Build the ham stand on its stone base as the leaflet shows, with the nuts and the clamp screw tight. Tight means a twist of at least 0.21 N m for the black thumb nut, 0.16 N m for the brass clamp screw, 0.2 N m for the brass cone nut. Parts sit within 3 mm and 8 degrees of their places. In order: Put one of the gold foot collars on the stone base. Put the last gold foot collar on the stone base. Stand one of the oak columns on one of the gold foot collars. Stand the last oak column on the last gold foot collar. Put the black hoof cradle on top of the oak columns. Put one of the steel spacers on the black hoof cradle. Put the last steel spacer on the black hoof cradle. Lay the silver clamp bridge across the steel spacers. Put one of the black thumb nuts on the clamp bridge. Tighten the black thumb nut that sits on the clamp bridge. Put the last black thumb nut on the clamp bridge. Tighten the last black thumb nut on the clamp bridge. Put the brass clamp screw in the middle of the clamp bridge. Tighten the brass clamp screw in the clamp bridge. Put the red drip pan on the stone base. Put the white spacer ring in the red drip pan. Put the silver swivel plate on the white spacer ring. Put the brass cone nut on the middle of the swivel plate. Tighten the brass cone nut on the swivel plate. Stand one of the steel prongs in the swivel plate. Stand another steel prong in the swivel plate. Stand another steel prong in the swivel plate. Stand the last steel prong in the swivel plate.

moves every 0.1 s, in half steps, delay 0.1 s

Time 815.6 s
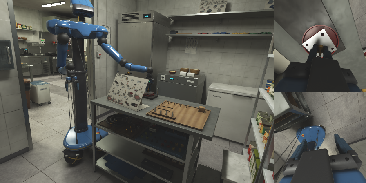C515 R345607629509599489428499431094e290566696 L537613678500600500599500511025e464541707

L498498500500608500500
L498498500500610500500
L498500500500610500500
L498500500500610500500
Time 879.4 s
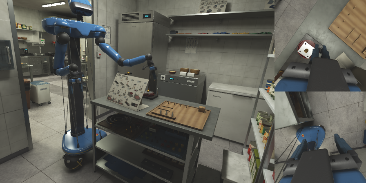C515 R360607612511599491442499419094e294566668 L552575659536593497495499400013e460537693

L497562552502464498500
L497564552502464498500
L499562552502464496500
L499562552502466496500
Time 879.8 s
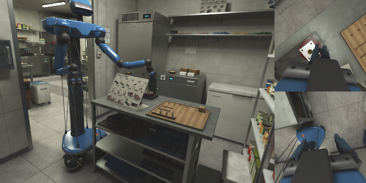C515 R361607612511599491442499419094e294566668 L551589671536593509522501402013e457542697

L497560548500470496500
L497556540500474496500
L499548532500480496500
L500536520502488496500
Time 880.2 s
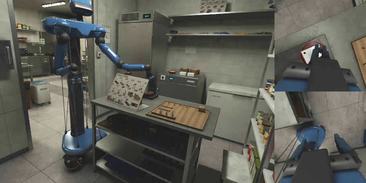C515 R361607612511599491442499419094e294566668 L551603680536592517543500410013e456545700

L498524508
L498512500500498500500
hold
hold
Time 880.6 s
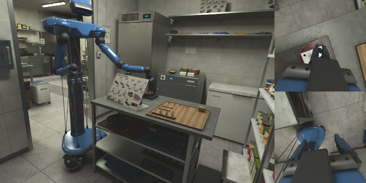C515 R361607612511599491442499419094e294566668 L551607682536591519547500412013e456545700

hold
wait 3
L496504496
L492510494
L492512496
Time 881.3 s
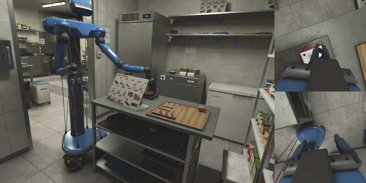C515 R361607612511599491442499419094e294566668 L550608681536591519547500412013e456545700

L498508500
L500508500
L500508500
L500508500
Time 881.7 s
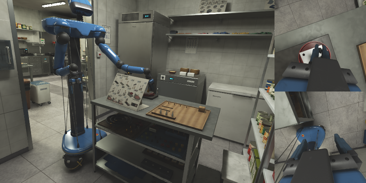C515 R361607612511599491442499419094e294566668 L550610681536591519547500412013e455546700

L500506500
L498504500
hold
hold
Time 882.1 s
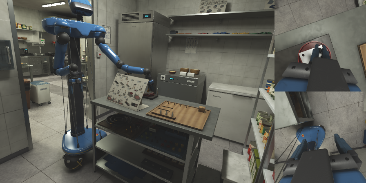C515 R361607612511599491442499419094e294566668 L550612681536591519547500412013e455545700

hold
L500506500
L500512500
hold
hold
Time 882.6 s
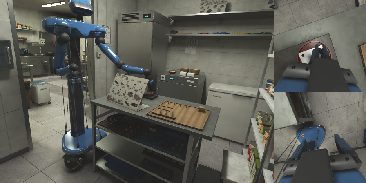C515 R361607612511599491442499419094e294566668 L550613681536591519547500412013e456545700

hold
L500500500500500500510
hold
hold
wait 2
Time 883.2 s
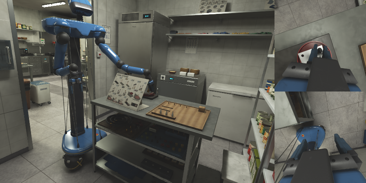C515 R360607612511599491442499419094e294566668 L550613681536591519547500412023e456545700

hold
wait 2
L500474502500500500506
L500446500
L500428498
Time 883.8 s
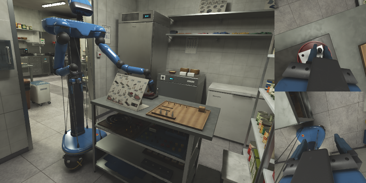C515 R361607612511599491442499419094e294566668 L550611681536591519547500412023e455546700

L498422492500502500500
L495418472500504500500
L491420452500506500500
L491420440500508500500
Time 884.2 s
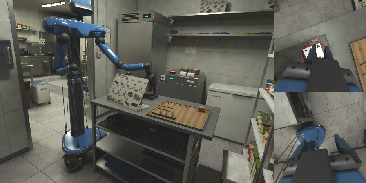C515 R360607612511599491442499419094e294566668 L549594678537591518545500411029e454546699

L491420438498508500500
L489420438498508500500
L489422440498508500500
L489420440498508502500
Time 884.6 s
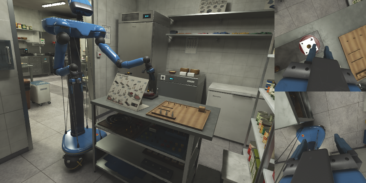C515 R361607612511599491442499419094e294566668 L547577665538591515540498408029e456541692

L489420440498508502500
L489422440498508500500
L489420438498508500500
L491422440498508502500
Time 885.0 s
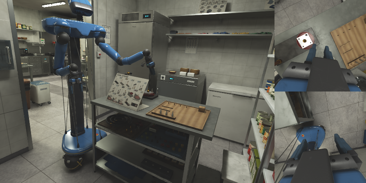C515 R361607612511599491442499419094e294566668 L545559652539592511534497406029e458533685

L491426444498508502500
L491440454498508500500
L493456468
L496476484500502500500
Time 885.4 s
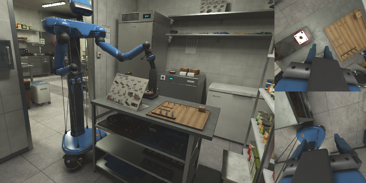C515 R360607612511599491442499419094e294566668 L543544639539592508528496404029e460522677

hold
hold
hold
hold
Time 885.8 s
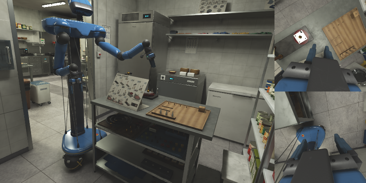C515 R360607612511599491442499419094e294566668 L542541637539592507527496404029e461520676

hold
B500496501
B501489503
L498498498 B502481505
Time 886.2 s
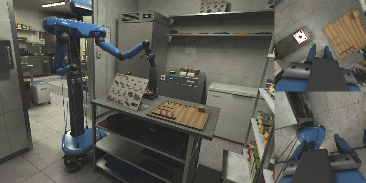C515 R360607612511599490442499418094e294566667 L542541637539592507527496404029e460520676

B502474506
B503467508
B504461510
B504455512
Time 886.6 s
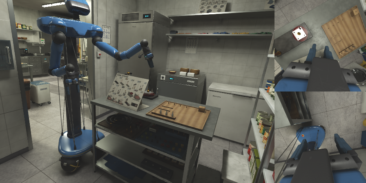C515 R355607601512599491444499417094e288566657 L536541631538592508530496405029e455520669

B504449513
B505445514
B505442515
B506439515
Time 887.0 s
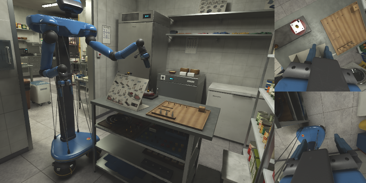C515 R346607583512599491447499415094e277566637 L526541620538592510533496406029e443520655

B506437516
B506436516
B506437516
B506437516
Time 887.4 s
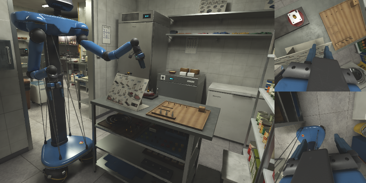C515 R336607560512599492452499413094e265566611 L513541605538592512538496408029e430520637

B505440516
B505442515
B505446513
B505450512
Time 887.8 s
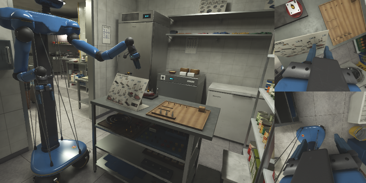C515 R327607537513599493456499410094e254566585 L502540591537592513542496409029e417520619

B504455511
B503461510
B503469508
B502475507
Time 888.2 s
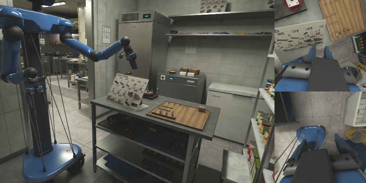C515 R322607521513599493459499409094e246566565 L495540580537592515545496411029e409520605

B501482505
B501490503
hold
B502499501
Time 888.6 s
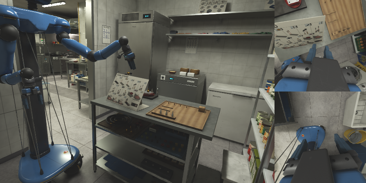C515 R320607515513599493460499408094e244566557 L493540577537592515546496412029e405520599

B505498502
B508497504
B510495506
B513494508
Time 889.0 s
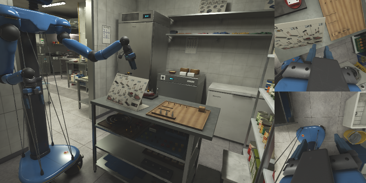C515 R323607515513599493461499408094e245566555 L495540578536592515547496412029e407520598

B516493509
B519492510
B521490512
B523490514
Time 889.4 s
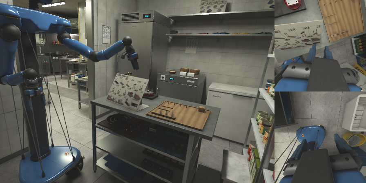C515 R330607509513599494463499407094e251566548 L500540577536592516550496413029e411520595

B525489515
B528488516
B530487517
B531486517
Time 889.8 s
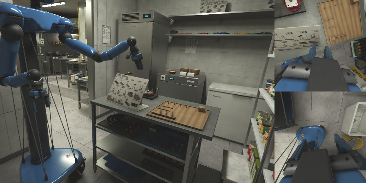C515 R342607501514599494468499405094e261566537 L509540578535592518554496416029e419520592

B533485518
B534485520
B535485521
B536484521
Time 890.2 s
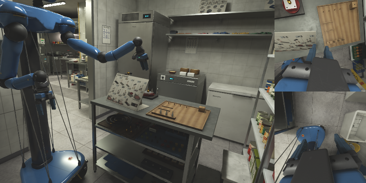C515 R358607492514599495474499404094e274566523 L519541578534592520559496419029e428520587

B538484521
B538483521
B539483522
B539483522
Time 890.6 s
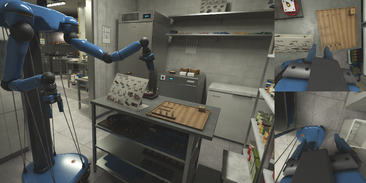C515 R376607483514599496480499402094e290566508 L532541579532592522564496423029e440520582

B539484522
B538484522
B537484522
B537483521
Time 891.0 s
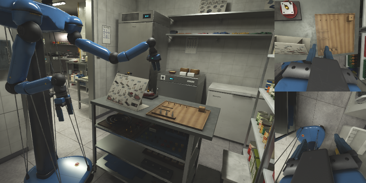C515 R395607475514599497487499401094e308566495 L544541582531592525569496428029e452520578

B536484521
B535485520
B534485519
B533485518
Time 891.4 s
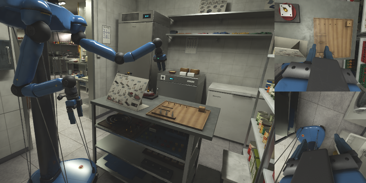C515 R413607468515599498493499400094e325566483 L555541584529592526573496432029e464520576

B531487518
B529488517
B527488515
B524489514
